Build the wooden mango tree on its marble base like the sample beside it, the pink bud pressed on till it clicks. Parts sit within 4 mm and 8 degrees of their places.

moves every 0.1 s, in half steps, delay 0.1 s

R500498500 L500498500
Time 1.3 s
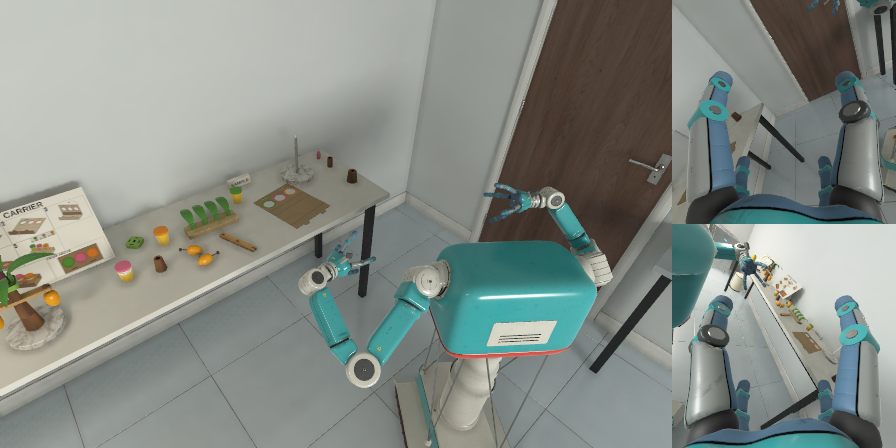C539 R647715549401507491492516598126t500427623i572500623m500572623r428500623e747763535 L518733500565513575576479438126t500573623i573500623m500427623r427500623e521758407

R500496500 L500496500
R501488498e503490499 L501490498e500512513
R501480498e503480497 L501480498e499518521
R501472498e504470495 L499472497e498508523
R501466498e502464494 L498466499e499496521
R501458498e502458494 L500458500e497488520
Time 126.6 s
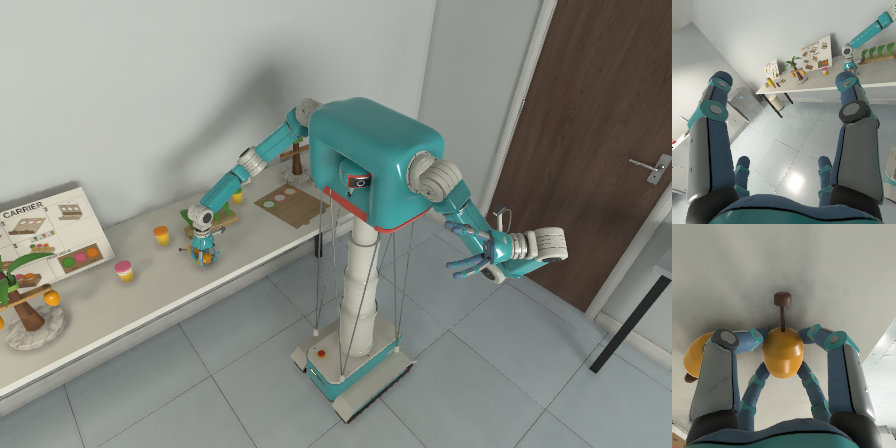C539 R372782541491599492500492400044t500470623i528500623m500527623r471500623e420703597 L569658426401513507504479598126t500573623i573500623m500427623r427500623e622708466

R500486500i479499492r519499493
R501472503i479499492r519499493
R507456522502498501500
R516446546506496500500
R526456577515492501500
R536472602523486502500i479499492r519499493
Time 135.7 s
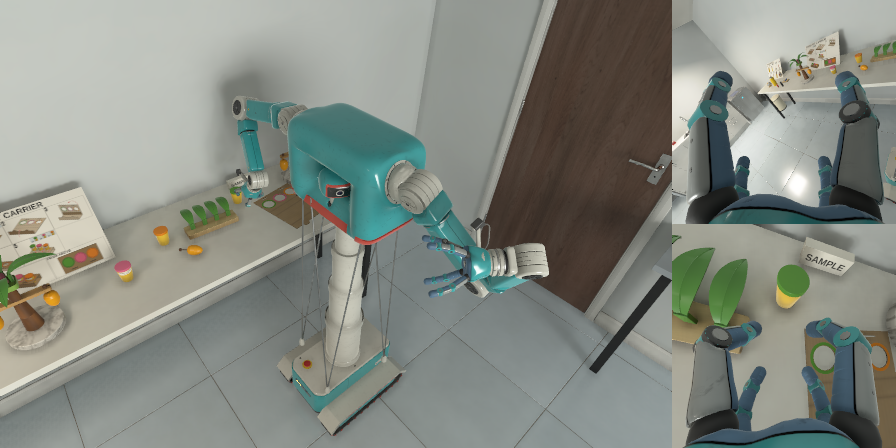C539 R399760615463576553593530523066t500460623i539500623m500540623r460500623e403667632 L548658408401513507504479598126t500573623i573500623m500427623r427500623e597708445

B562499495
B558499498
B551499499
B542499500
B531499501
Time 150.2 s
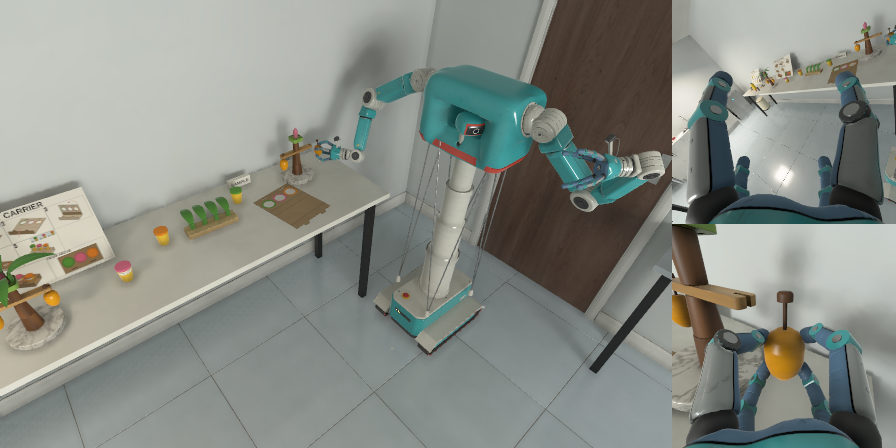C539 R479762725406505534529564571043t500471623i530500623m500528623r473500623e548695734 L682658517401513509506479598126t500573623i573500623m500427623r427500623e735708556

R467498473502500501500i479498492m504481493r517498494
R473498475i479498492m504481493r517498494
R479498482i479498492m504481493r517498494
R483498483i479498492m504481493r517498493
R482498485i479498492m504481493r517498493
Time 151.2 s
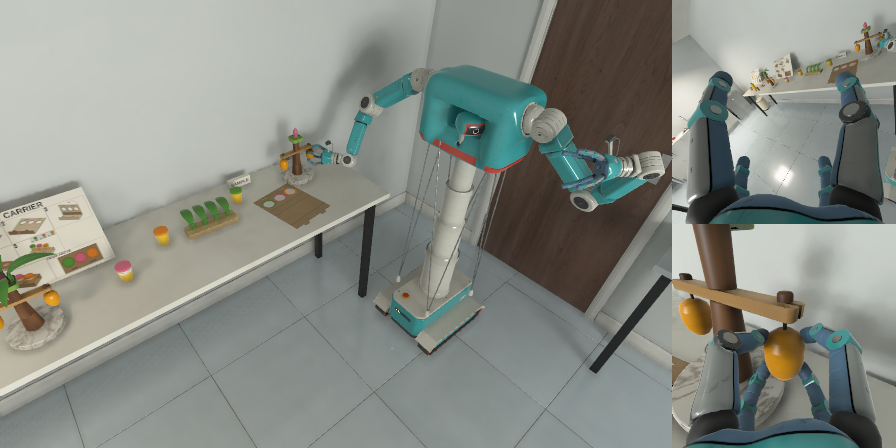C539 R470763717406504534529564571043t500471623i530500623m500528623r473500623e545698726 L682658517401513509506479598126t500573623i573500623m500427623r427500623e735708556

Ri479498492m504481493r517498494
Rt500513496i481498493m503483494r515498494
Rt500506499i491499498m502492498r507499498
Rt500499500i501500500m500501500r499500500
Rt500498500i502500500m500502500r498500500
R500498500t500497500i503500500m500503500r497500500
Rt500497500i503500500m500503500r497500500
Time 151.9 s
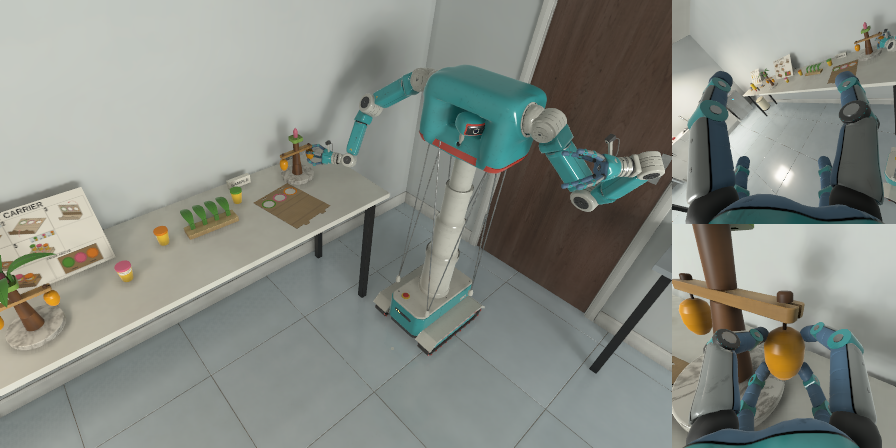C539 R470763718406504534529564571049t500469623i532500623m500531623r470500623e545698727 L682658517401513509506479598126t500573623i573500623m500427623r427500623e735708556

Rt500497500i503500500m500503500r497500500
Ri501500500
hold
hold
hold
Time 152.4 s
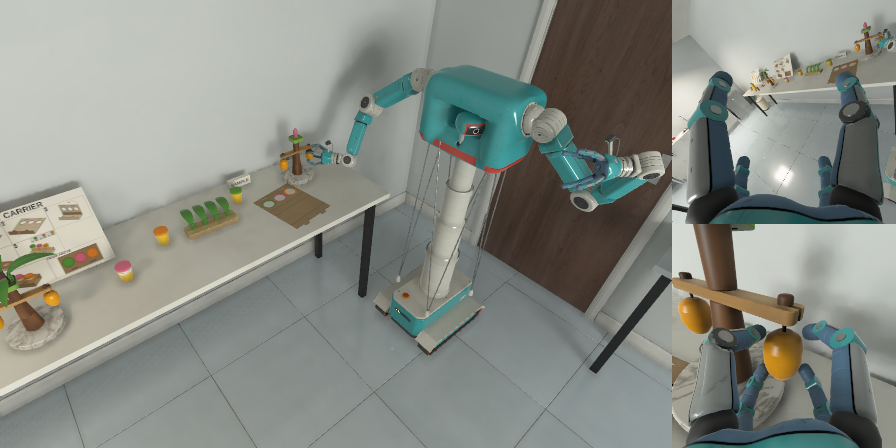C539 R470763718406504534529564571055t500466623i535500623m500534623r467500623e545698726 L682658517401513509506479598126t500573623i573500623m500427623r427500623e735708556

hold
R512498496
R527496490
R551492482m500501500r498500500
R568486475496500501500
R563466478471502503500t500499500
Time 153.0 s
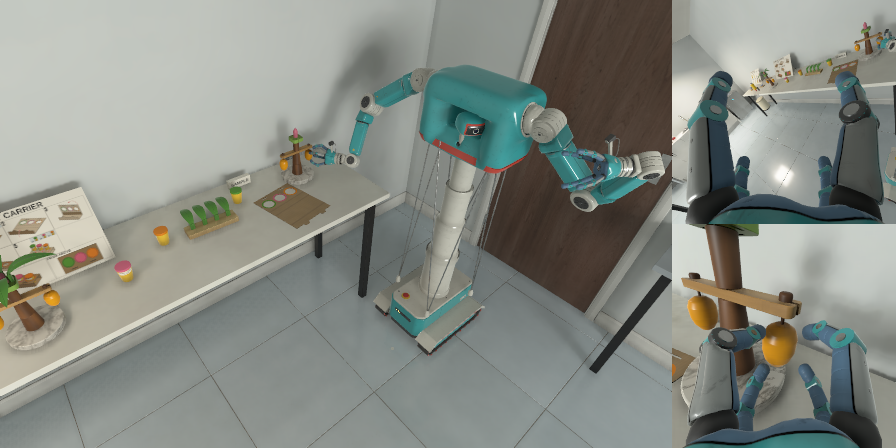C539 R478762714406505534529564571055t500466623i535500623m500534623r466500623e547697730 L682658517401513509506479598126t500573623i573500623m500427623r427500623e735708556

R545442482443506505500t500496500i503500500m500504500r496500500e499452546
R526436488428510506500t500495500i505500500m500505500r495500500
R511440493420512506500r496500500
R501444496417514507500
R499448497419518507500i501500500
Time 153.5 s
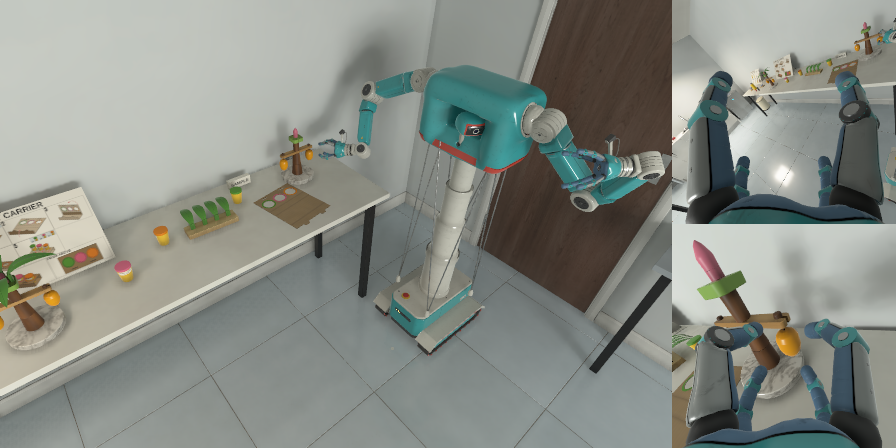C539 R487748711408521534529593520064t500461623i538500623m500538623r461500623e548683742 L682658517401513509506479598126t500573623i573500623m500427623r427500623e735708555

R499450497419524507500
R496452499420526506500
R496456499421528506500
R498456499424532505500
R498458499427536504500
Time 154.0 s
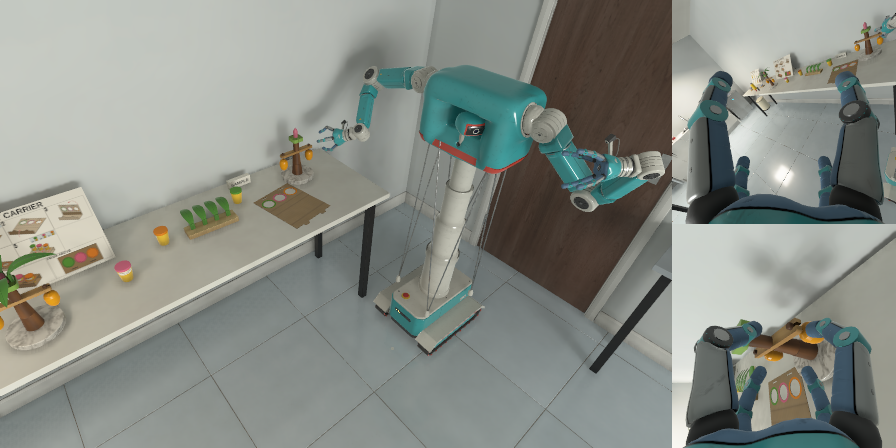C539 R486736710414541531519581444065t500461623i539500623m500539623r461500623e550670750 L682658517401513509506479598126t500573623i573500623m500427623r427500623e735708555

R496458499427540504500
R496460501427542504500
R496460501428544504500
R496460499431548503500
R496460499432550501500
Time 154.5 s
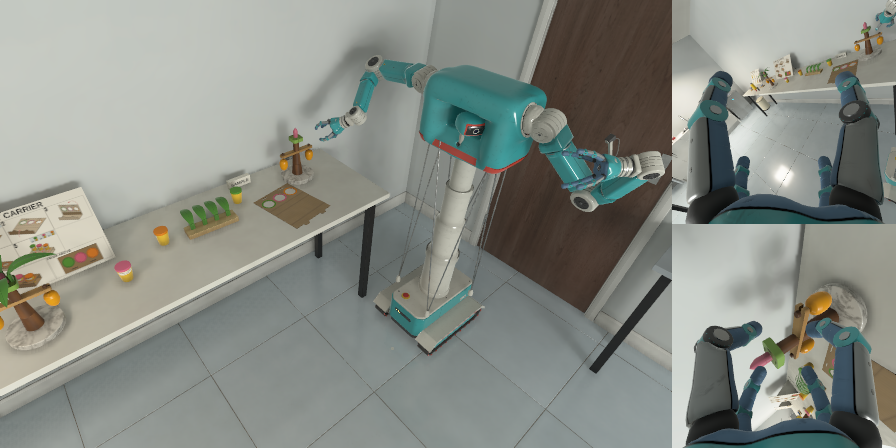C539 R486726710425560528486526405065t500461623i539500623m500539623r461500623e553660754 L682658517401513509506479598126t500573623i573500623m500427623r427500623e735708555

R496460499434552500500
R496462499441554500500
R494470500454544499500
R494480500468530499500
R498488499483516500500
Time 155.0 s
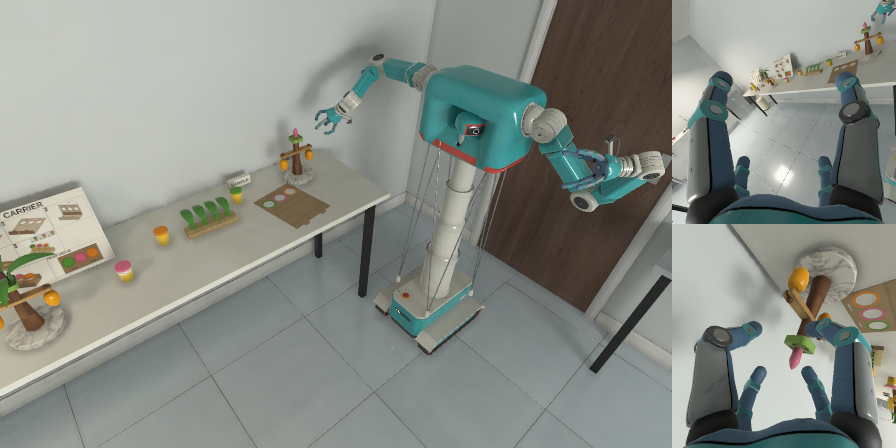C539 R485717709437574523445478420065t500461623i539500623m500539623r461500623e557661756 L682658517401513509506479598126t500573623i573500623m500427623r427500623e735708555

hold
R500498500
hold
hold
B504500500
B512500500
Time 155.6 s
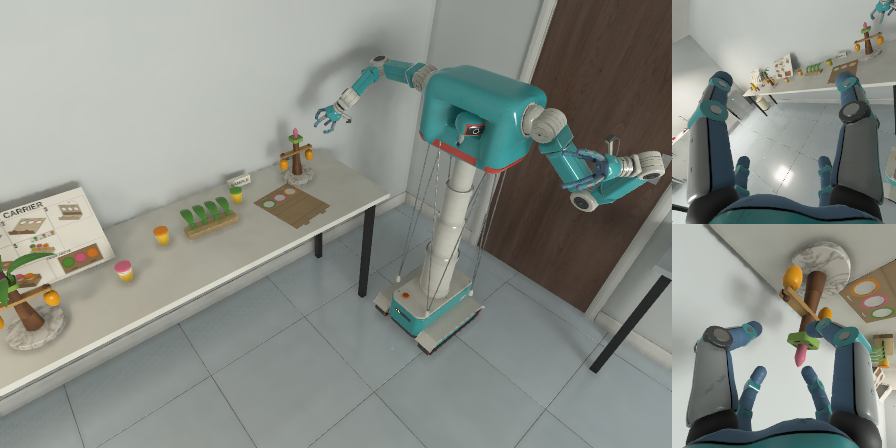C539 R484716709438575522441474423065t500461623i539500623m500539623r461500623e556662756 L682658517401513509506479598126t500573623i573500623m500427623r427500623e735708555

B520500500
B527500500
B535500501
B542500501
B549500501
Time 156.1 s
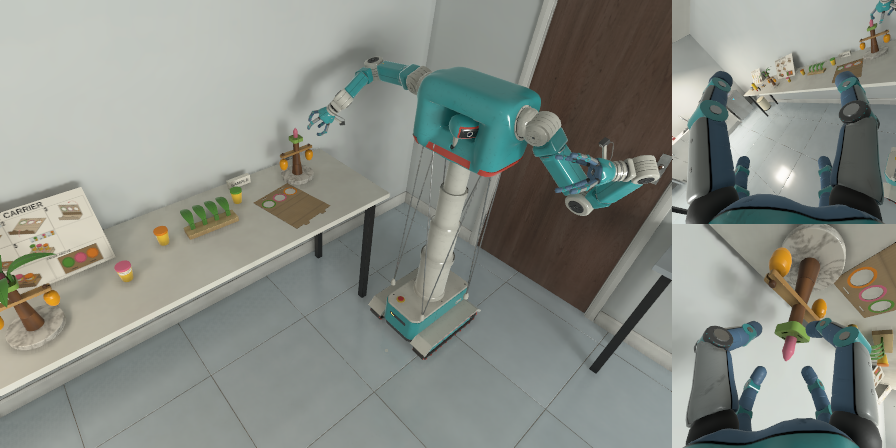C539 R473716700437575522441474423065t500461623i539500623m500539623r461500623e543662745 L671658508401513509506479598126t500573623i573500623m500427623r427500623e722708545

B555500501
B560500502
B564500502
B567500502
B569501502
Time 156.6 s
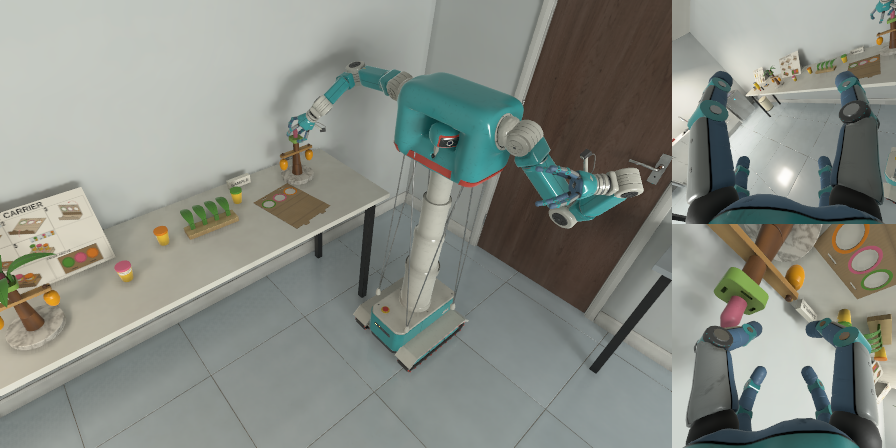C539 R448716680438575522441474423065t500461623i539500623m500539623r461500623e517662725 L646658488401513509506479598126t500573623i573500623m500427623r427500623e696708524

B571501503
B571500500
B570500500
B568500500
B564500500
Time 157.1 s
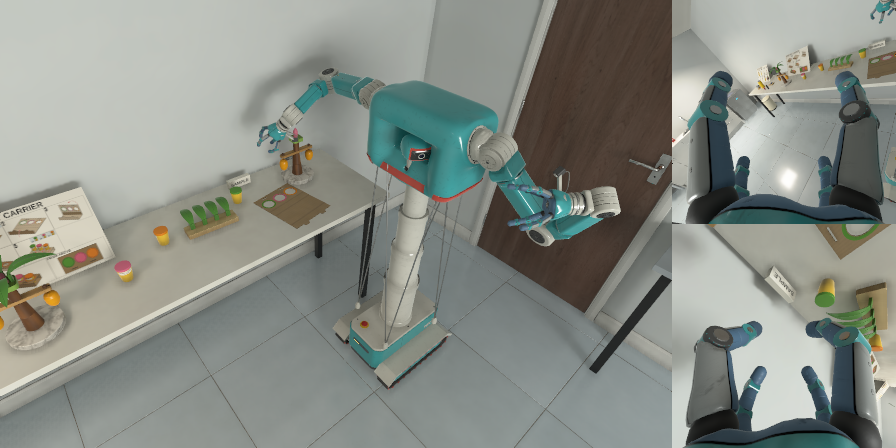C539 R417717654437575522442474423065t500461623i539500623m500539623r461500623e487662700 L616658464401513508505479598126t500573623i573500623m500427623r427500623e667708501

B561500500
B557500501
B551500501
B544500501
B538500501
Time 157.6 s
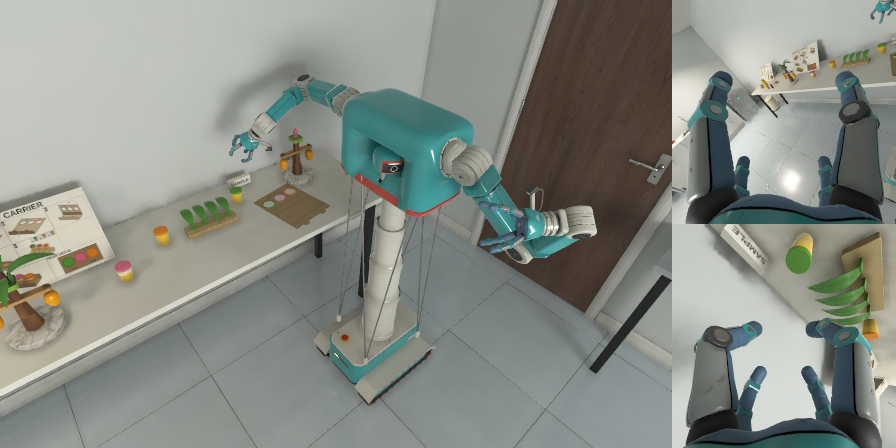C539 R393717634438575522442474423065t500461623i539500623m500539623r461500623e464662681 L592658444401513508505479598126t500573623i573500623m500427623r427500623e644708482

B530500500
B522500500
B514500500
hold
hold
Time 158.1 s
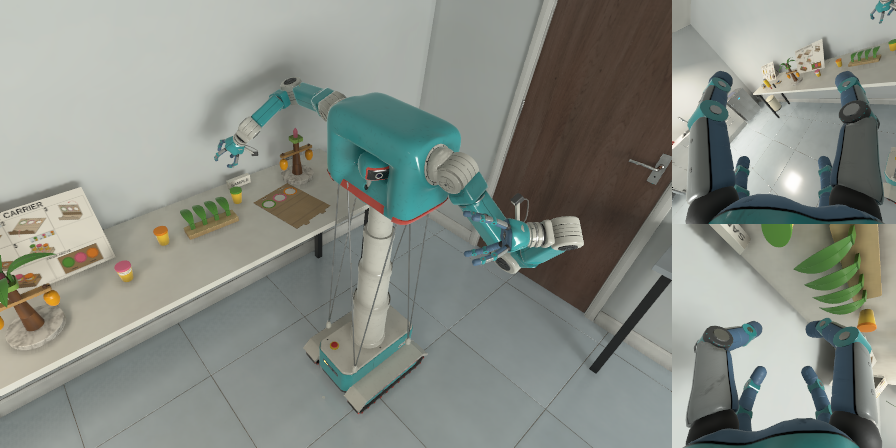C539 R383717626438575522442474423065t500461623i539500623m500539623r461500623e456662675 L583658436401513508505479598126t500573623i573500623m500427623r427500623e636708476

hold
hold
hold
hold
hold
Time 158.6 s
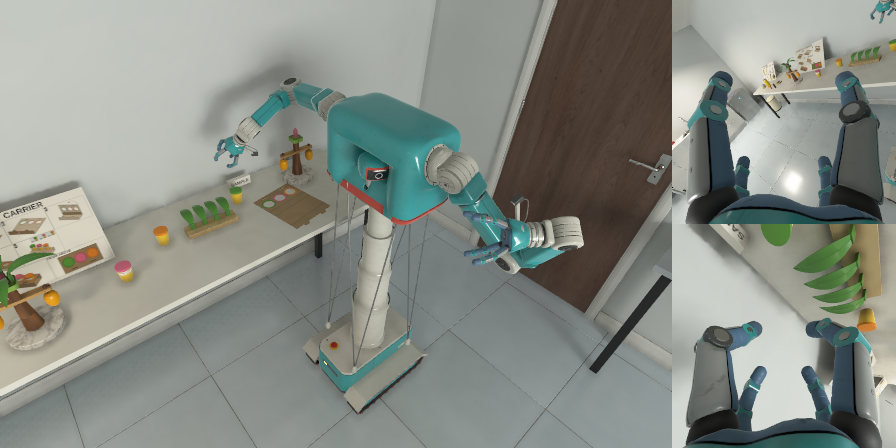C539 R384717627437575522442474423065t500461623i539500623m500539623r461500623e456662675 L583658436401513508505479598126t500573623i573500623m500427623r427500623e636708476

R498500499487514500500
R492504497473530497500
R490514499461544497500
R492524499455556497500
R496530501453564496500
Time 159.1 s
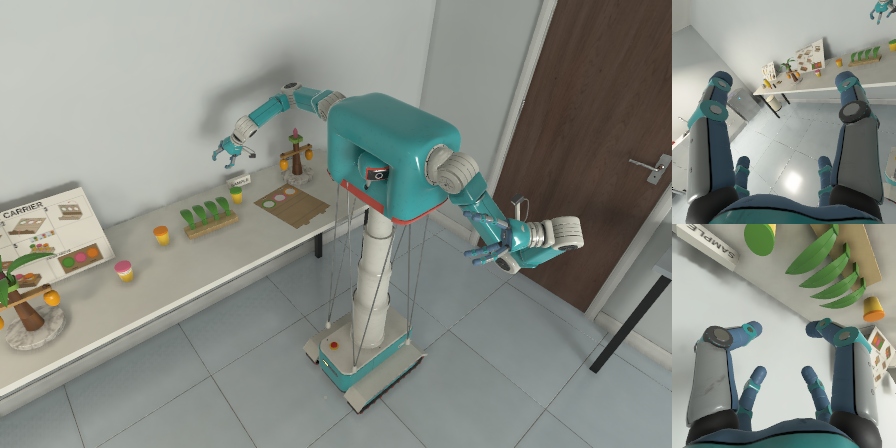C539 R382719626444581520425461447065t500461623i539500623m500539623r461500623e456672673 L583658437401513508505479598126t500573623i573500623m500427623r427500623e636708476

R496530501455566495500
R496532501458566494500
R496532501460568492500
R495534502463568491500
R497534503465570490500e497546467
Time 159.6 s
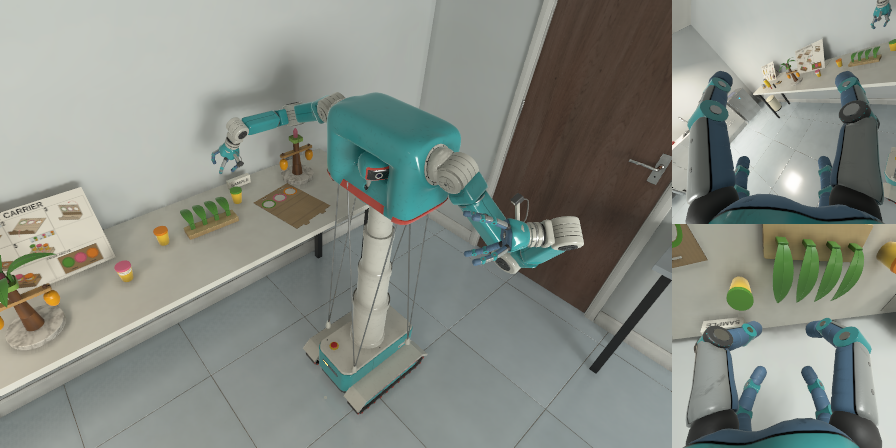C539 R381728627461591515411459520065t500461623i539500623m500539623r461500623e457689665 L583658437401513508505479598126t500573623i573500623m500427623r427500623e636708476

R497534501467572491500e495542466
R496536501470574489500
R496538501474574489500
R495540502477574488500
R495544502479574486500
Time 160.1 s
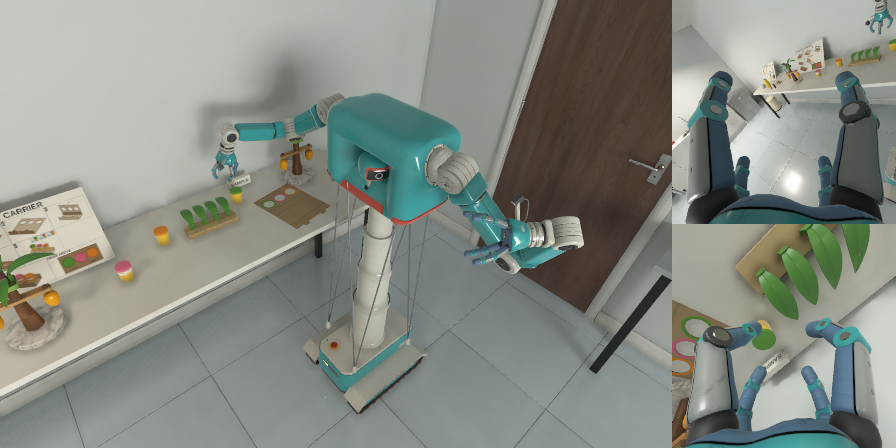C539 R381739627479598508445482581065t500461623i539500623m500539623r461500623e455701654 L583658437401513508505479598126t500573623i573500623m500427623r427500623e636708476

R496546501482576485500
R494552500485576482500
R492556497489572483500
R491552497493550489500
R491544497498526495500
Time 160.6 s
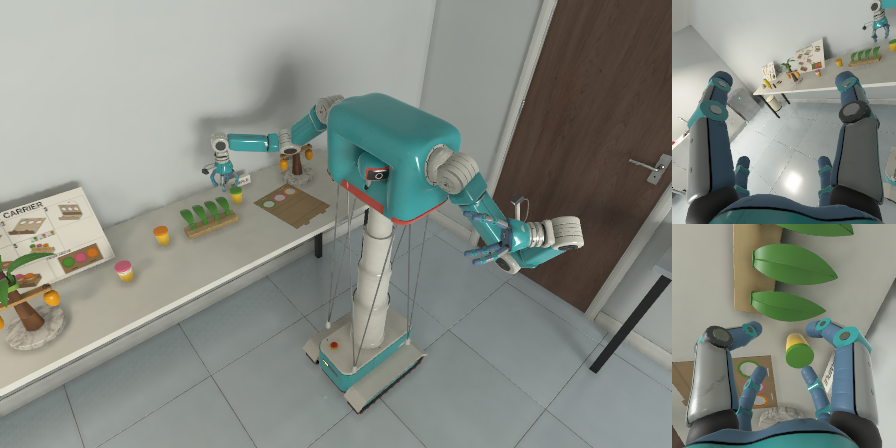C539 R379754626498600501508499600065t500461623i539500623m500539623r461500623e450707641 L583658437401513508505479598126t500573623i573500623m500427623r427500623e636708476

R496524499
R500506500500502500500
hold
hold
hold
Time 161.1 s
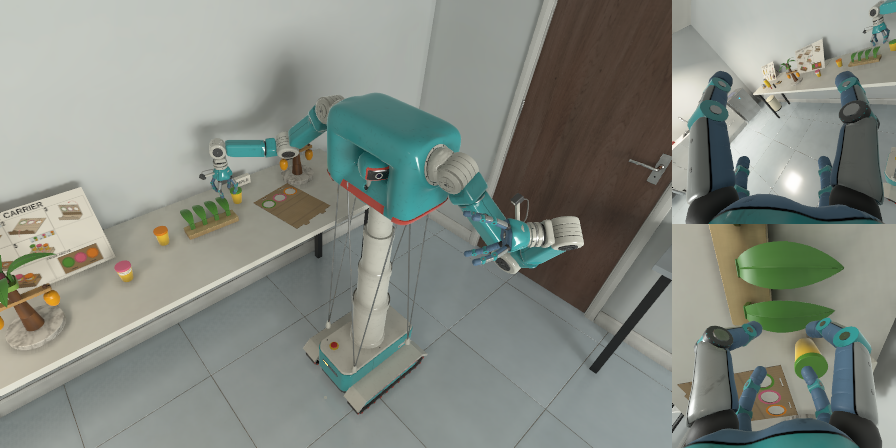C539 R378759626500600500516500599065t500461623i539500623m500539623r461500623e450707639 L583658437401513508505479598126t500573623i573500623m500427623r427500623e636708476

hold
R491514495
R483528488
R480534484
R482534485499498502500t500501500m500499500r501500500
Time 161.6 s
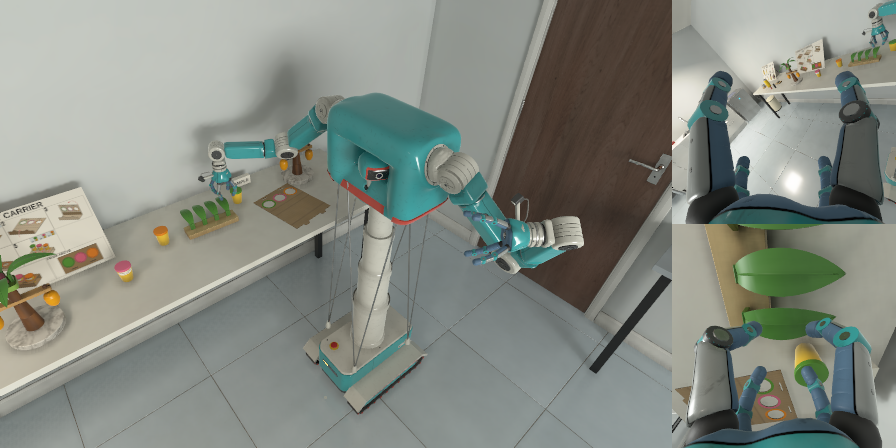C539 R376763624500600500515500599065t500461623i539500623m500539623r461500623e447707635 L583658437401513508505479598126t500573623i573500623m500427623r427500623e636708476

R488532492t500505499i494500499m500494499r506500499
R495530496t500504500i497500500m500497500r503500500
R500526500t500503500i496500500m500496500r504500500
R503526503t500506499i492500499m500492499r508500499
R503524503t500508498i489500498m500489498r511500498
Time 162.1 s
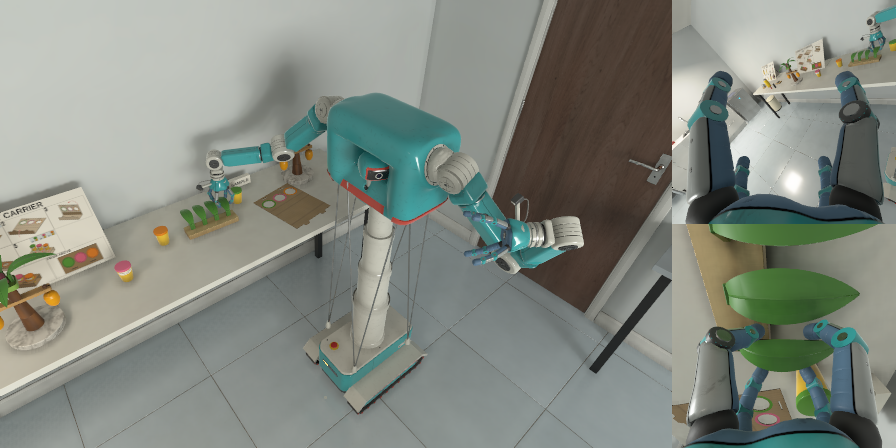C539 R374772623499600500515500599057t500465623i535500623m500535623r465500623e445707631 L583658437401513508505479598126t500573623i573500623m500427623r427500623e636708476

R505522504
R505520504t500500501i501500501m500501501r498500501
R503516503t500501500i499500500m500498500r502500500
R502512501t500500502i501500502m500500502r500500502
R500508500t500503501i498500501m500497501r503500501
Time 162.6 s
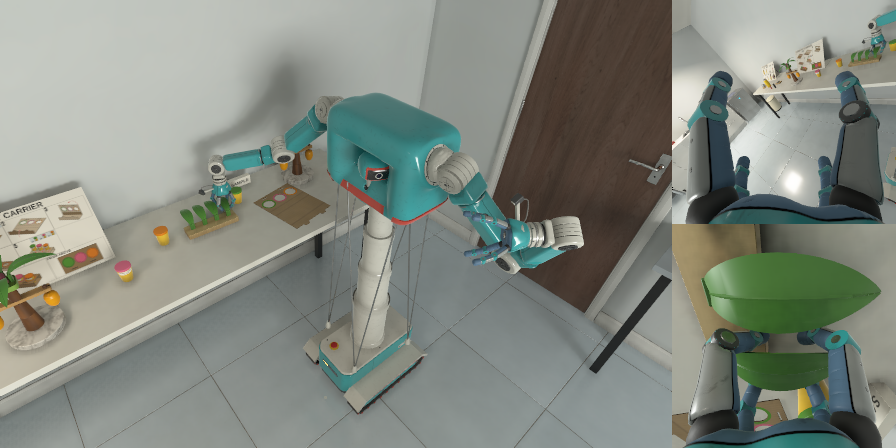C539 R374778624499600500515500599043t500471622i528500622m500527622r473500622e445708630 L583658437401513508505479598126t500573623i573500623m500427623r427500623e636708476

R498504499t500503501i497500501m500497501r503500501
R498502499t500505500i496500500m500495500r505500500
R499502497t500506500i495500500m500495500r505500500
R499500497t500505500i495500500m500494500r505500500
R496498499t500505500i496500500r505500500
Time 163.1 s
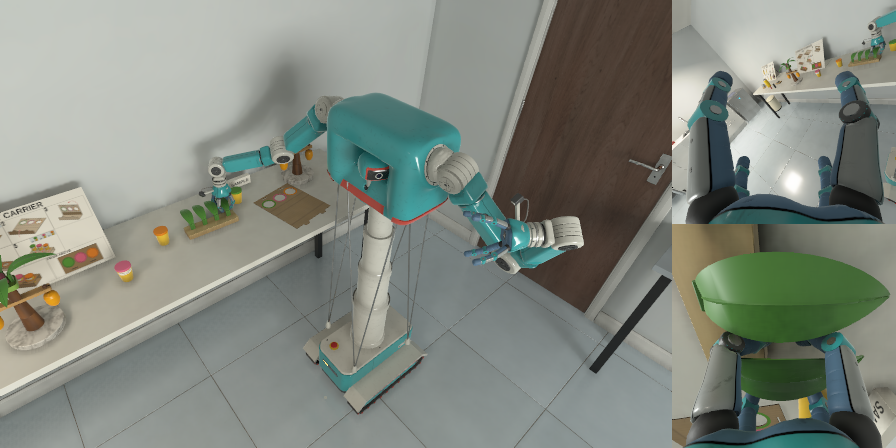C539 R374779623499600500515500599032t500477623i523500623m500522623r478500623e444708629 L583658437401513508505479598126t500573623i573500623m500427623r427500623e636708476

R496500499t500505500i495500500m500494500r505500500
R496500499t500505500i495500500r505500500
R497498497t500504500i495500500
Rt500503499i497500499m500495498r504500498
Rt500506497i492500496m500491496r509500496
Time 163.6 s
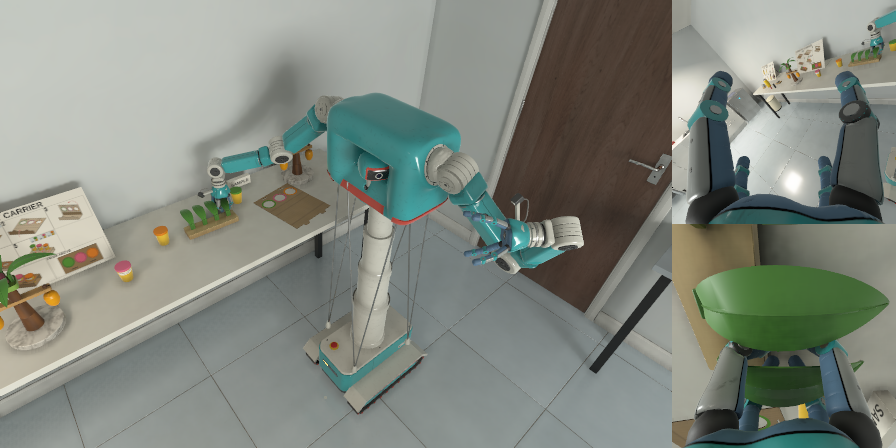C539 R373780622499600500515500599018t500484623i517500623m500516623r484500623e443707628 L583658437401513508505479598126t500573623i573500623m500427623r427500623e636708476

Rt500504500i496500500m500496500r504500500
Rt500503501m500498501
Rt500502501i499500502m500499502r501500502
Rt500504501i497500501m500496501r503500501
Rt500505500i496500500m500495500r505500500
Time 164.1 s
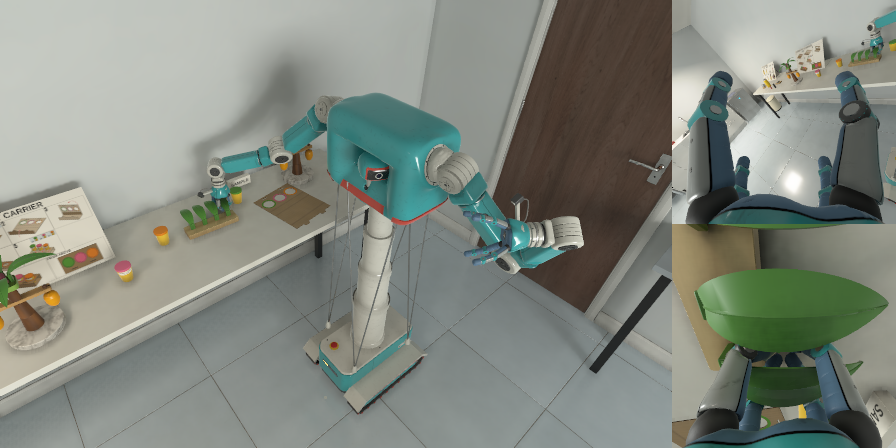C539 R373780622499600500515500599008t500489623i512500623m500510623r489500623e443707628 L583658437401513508505479598126t500573623i573500623m500427623r427500623e636708476

Rt500502500i495500500m500494500r505500500
Rt500499500m500500499r500500499
Rt500504497i495500497m500494496r506500496
Rt500509496i491500494m500489493r511500494
Rt500511494i488500492m500486492r514500492
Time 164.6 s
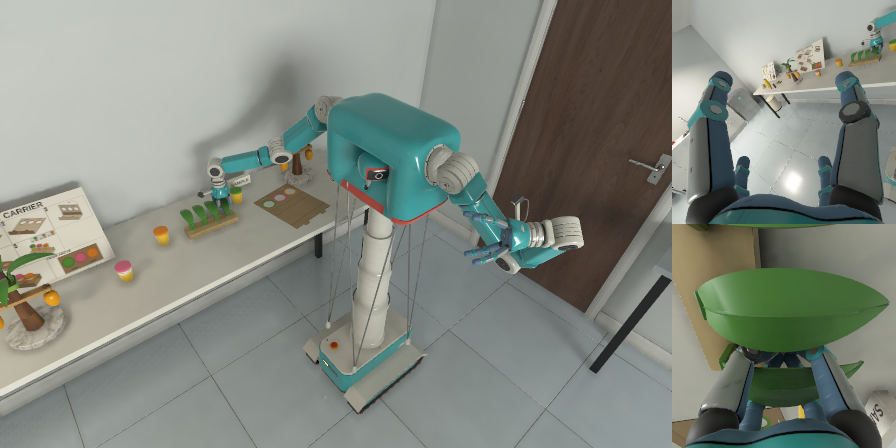C539 R373780623499600500515500599004t500491623i509500624m500508623r491500623e443707628 L583658437401513508505479598126t500573623i573500623m500427623r427500623e636708476

Rt500509496
Rr512500494
Ri490500495
hold
Rr512500493
R500496500
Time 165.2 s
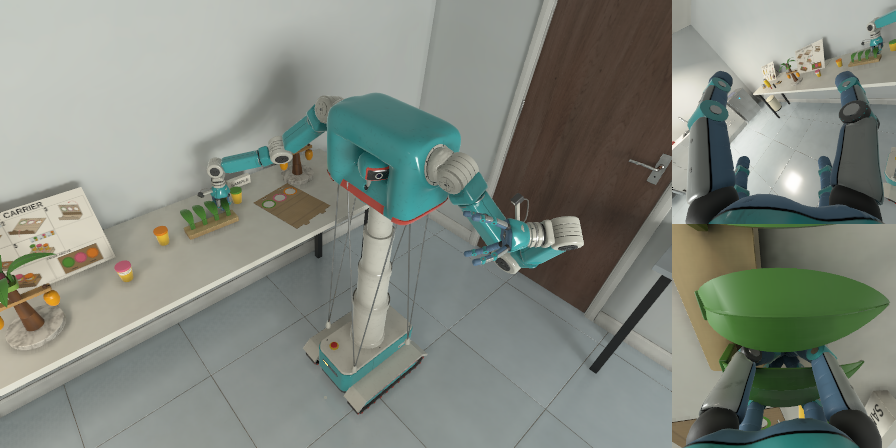C539 R373780622499600500515500599000t500493623i507500622m500506622r493500622e443707628 L583658437401513508505479598126t500573623i573500623m500427623r427500623e636708476

R500486500
R502470501
R503444503
R507420509500498500500
R525408530500488500500e530494566
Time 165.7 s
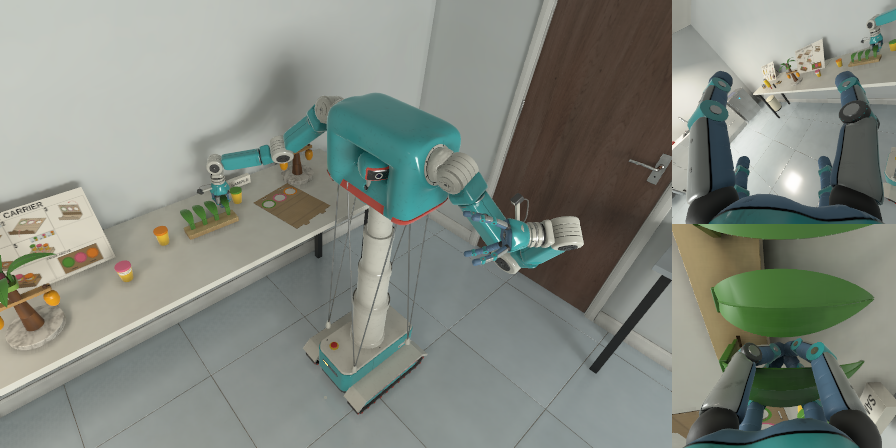C539 R373771623499600500515500599000t500493623i507500622m500506622r493500622e446707633 L583658437401513508505479598126t500573623i573500623m500427623r427500623e636708476

R549408553498474499500e546490586
R565418569497460501500e560488593
R571428576497452501500e569482594
R575432577499446502500
R574434579499440504500
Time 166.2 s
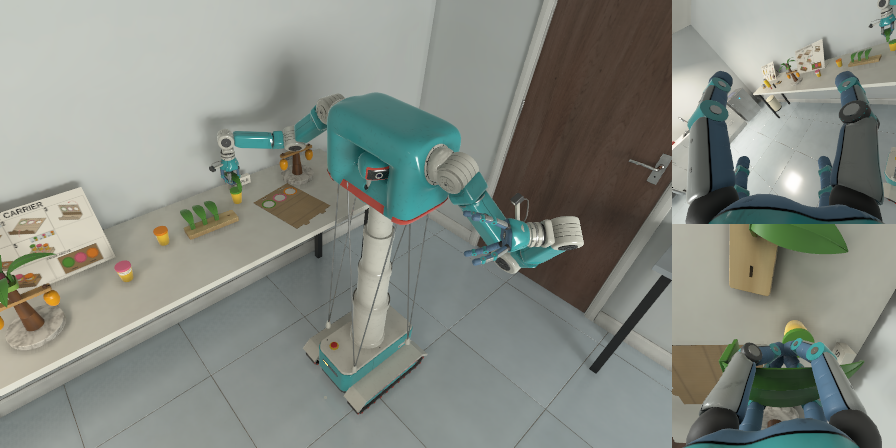C539 R388749639497600499482501598000t500493623i507500622m500506622r493500622e462703658 L583658437401513508505479598126t500573623i573500623m500427623r427500623e636708476

R574436579499438504500
R574436579499436504500
R573434581501434504500
R574436579501434504500
R574436579501436504500t500508495i490500494m499489494
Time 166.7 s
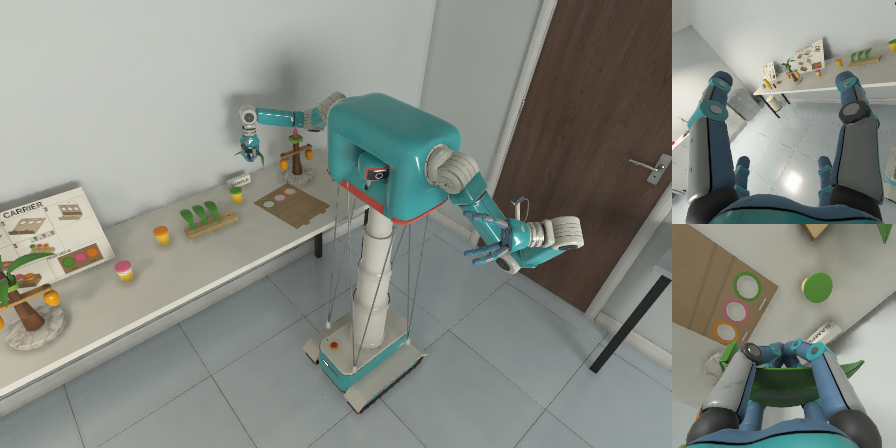C539 R409731661494600496429498571000t500493623i507500622m500506622r493500622e484690677 L583658437401513508505479598126t500573623i573500623m500427623r427500623e636708476

R574436579501438504500
R574436579502442505500
R574440579502448505500
R575456582503454503500
R571478576501462503500
